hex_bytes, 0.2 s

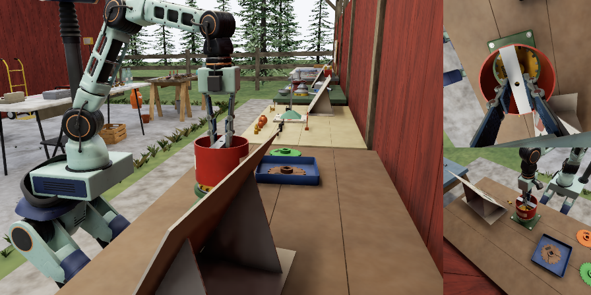R -6 224 881, 1 100 0, 96 -1 -26, 26. Base. Camera 417, -1 27 96, 100 2 0

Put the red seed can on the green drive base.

7FE805805800800800FFF800800800
